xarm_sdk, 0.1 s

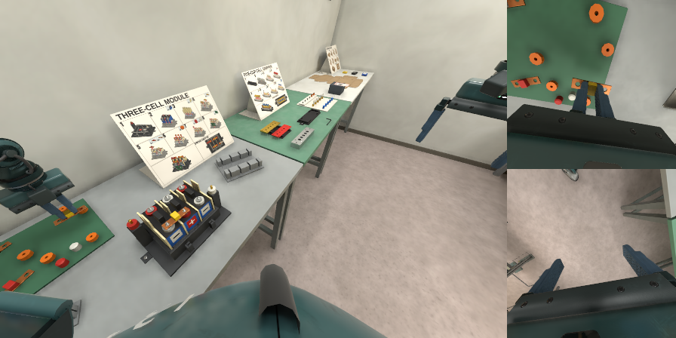R 451 -387 297, -1 -1 -100, 71 70 -1, 110. L 343 571 85, 1 1 -100, 86 -51 0, 15. Base. Camera 113 9 497, 75 8 -66, 10 -99 0
right.set_servo_cartesian([450.9, -386.9, 297.3, -179.5, 0.0, 134.4])
right.set_gripper_position(850)
left.set_servo_cartesian([342.8, 571.2, 85.2, 179.8, -0.5, 59.5])
left.set_gripper_position(115)
base.move(0.0, 0.0, 0.0)

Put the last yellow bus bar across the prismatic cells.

right.set_servo_cartesian([450.9, -387.0, 297.0, -179.5, 0.0, 134.5])
left.set_servo_cartesian([359.4, 515.3, 105.0, 179.5, 0.0, 59.9])
left.set_gripper_position(0)
